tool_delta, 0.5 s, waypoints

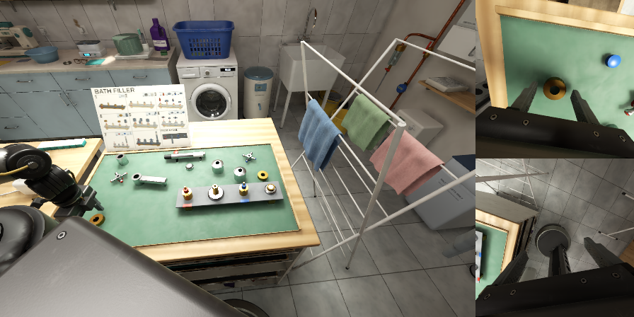R 394 325 57, 0 100 0, 64 0 -77, 110. L -504 611 300, 0 100 0, -1 0 100, 66. Base. Camera 651, 0 72 69, 100 0 0

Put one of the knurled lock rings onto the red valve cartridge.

R500500500 L500500513
